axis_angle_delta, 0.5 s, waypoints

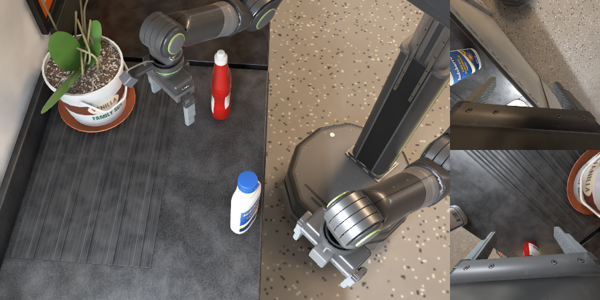R 644 -231 185, 2 2 -100, 2 -100 -2, 110. L 642 228 178, 1 -4 -100, -3 100 -4, 110. Camera 953 305 1037, -33 -37 -87, -76 65 0

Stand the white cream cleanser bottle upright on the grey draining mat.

right position: 0.9 2.8 0.9; rotation: 0.44 -0.59 0.68 11.6
left position: 0.1 -3.1 -1.9; rotation: -0.74 0.01 0.67 19.8; gripper: 9.5
